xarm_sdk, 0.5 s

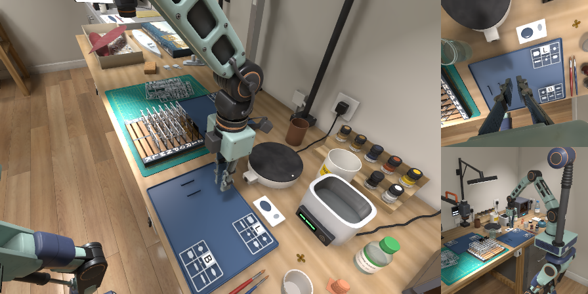R 534 -68 892, -3 0 -100, 0 -100 0, 14. Base. Camera 322 -351 1338, 42 60 -68, 85 -52 6
arm.set_servo_cartesian([533.6, -68.0, 892.4, 179.7, 1.7, -0.2])
arm.set_gripper_position(86)
base.move(0.0, 0.0, 0.0)

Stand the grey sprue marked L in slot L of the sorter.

arm.set_servo_cartesian([569.6, -159.6, 872.6, 179.3, 20.9, -0.6])
